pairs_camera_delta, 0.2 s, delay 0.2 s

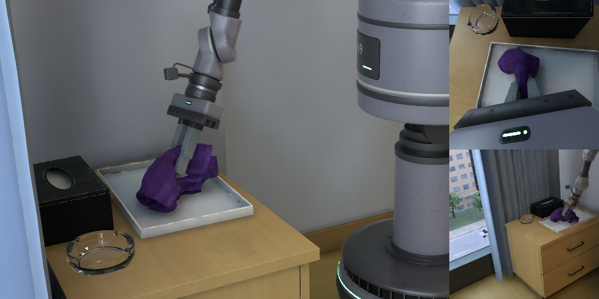R -97 35 1510, -32 95 -2, -68 -21 70, 15. Camera 1136, -5 -94 -33

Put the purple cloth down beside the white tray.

position x=+0 y=+19 z=+6 rotation rx=-0.2 ry=+0.4 rz=+0.6 grip=-7
